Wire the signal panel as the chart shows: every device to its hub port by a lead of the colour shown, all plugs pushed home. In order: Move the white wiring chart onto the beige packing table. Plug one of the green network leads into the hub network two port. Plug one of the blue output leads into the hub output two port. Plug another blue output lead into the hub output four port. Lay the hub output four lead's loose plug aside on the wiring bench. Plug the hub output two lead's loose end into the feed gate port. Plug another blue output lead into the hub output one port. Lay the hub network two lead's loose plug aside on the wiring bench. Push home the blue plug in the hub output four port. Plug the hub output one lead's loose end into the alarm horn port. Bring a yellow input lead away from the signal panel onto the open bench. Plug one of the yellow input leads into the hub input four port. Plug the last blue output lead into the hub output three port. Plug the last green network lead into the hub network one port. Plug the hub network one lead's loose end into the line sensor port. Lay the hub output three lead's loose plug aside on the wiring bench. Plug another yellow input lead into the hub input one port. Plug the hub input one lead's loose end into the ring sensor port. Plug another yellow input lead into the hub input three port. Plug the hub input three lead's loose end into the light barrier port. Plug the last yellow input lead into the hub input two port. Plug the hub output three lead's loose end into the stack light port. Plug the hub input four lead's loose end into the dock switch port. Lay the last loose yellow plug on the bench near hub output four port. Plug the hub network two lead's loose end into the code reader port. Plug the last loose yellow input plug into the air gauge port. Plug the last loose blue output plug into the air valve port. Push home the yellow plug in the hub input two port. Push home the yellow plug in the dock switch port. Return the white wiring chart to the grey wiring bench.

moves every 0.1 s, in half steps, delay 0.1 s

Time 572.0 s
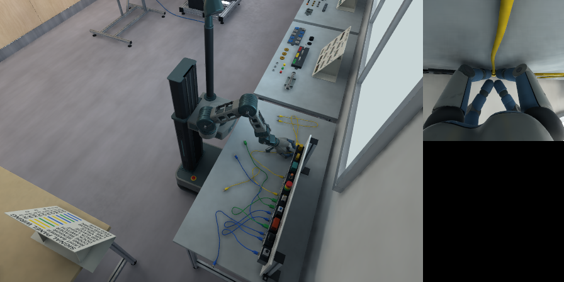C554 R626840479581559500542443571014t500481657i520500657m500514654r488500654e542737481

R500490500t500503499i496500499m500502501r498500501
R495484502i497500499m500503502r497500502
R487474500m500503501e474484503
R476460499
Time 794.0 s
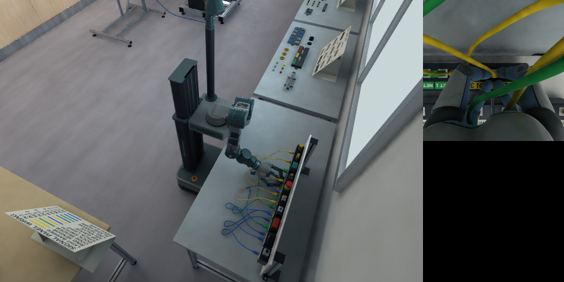C554 R592828418582543462557436551020t500478656i523500657m500516654r484500654e527740461

R499500497i504500500m500511503r486500504
R498500499t500496501i503500500m500512503r486500504
R495500502m500511503r487500504
R488498505t500500499i499500500m500504502r493500503
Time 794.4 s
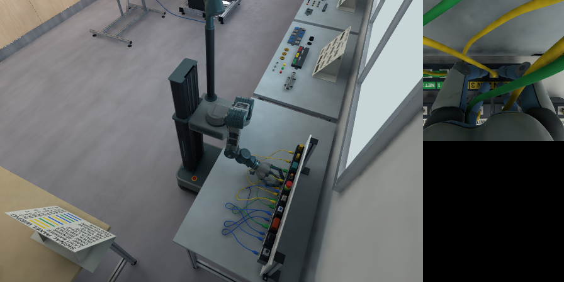C554 R591828419582542462557436551033t500472658i527500657m500524656r476500656e526740461

R480494508t500507497i491500496m500491497r508500497
R471488513t500513494i482500492m500479491r521500491
R463482516t500517492i475500487m500472485r529500485
R457478519t500514493i479500488m500478487r523500487
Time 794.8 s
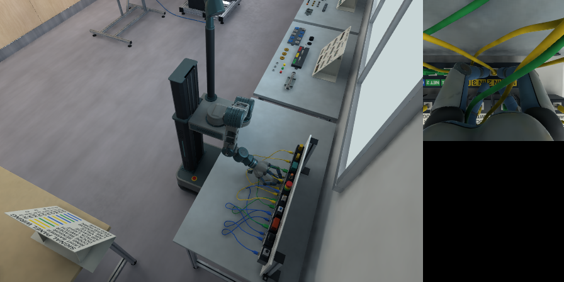C554 R587826420582542461557436551024t500478655i520500654m500520655r478500655e522738463

R453482519t500503499i494500497m500493496r507500496
R448490519t500489504i510500504m500510504r490500504
R444492519t500477507i525500508m500525508r475500508
R438492521i525500507m500525507r475500507
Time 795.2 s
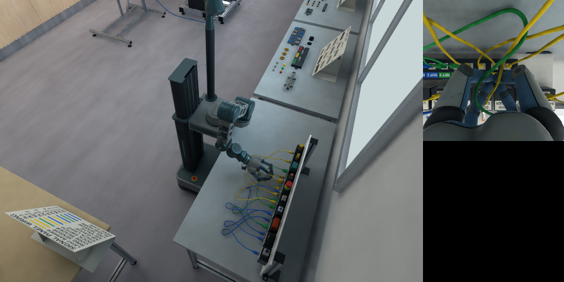C554 R577823425582542461558436551008t500485652i512500650m500512650r488500650e515735468

R435490524t500487503
R434490526e463494540
R433490527
R432486529
